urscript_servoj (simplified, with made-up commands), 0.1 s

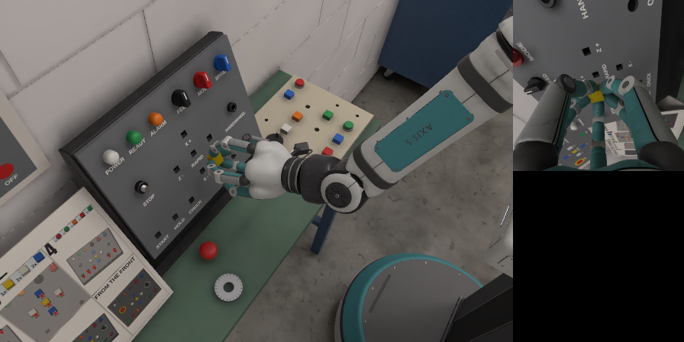R joints -41 32 118 -131 44 51, 632 330 207, 91 11 -40, -21 95 -24, 17, tips 0 -17 146, 15 -5 145, 9 13 146, -10 14 146, -18 -6 147. Torso joints 774. Base. Camera 341 665 831, 30 -47 -83, -82 -58 4
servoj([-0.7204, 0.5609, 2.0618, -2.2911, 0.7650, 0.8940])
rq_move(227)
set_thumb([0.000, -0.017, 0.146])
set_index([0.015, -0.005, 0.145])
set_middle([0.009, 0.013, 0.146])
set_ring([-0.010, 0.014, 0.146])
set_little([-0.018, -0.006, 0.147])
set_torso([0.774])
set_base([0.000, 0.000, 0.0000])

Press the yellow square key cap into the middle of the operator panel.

servoj([-0.7062, 0.6151, 2.0142, -2.3256, 0.7927, 0.9091])
rq_move(251)
set_thumb([0.000, -0.002, 0.137])
set_index([-0.002, -0.009, 0.136])
set_middle([-0.005, 0.007, 0.138])
set_ring([0.001, -0.004, 0.133])
set_little([0.005, 0.001, 0.132])
set_base([0.000, 0.000, 0.0004])
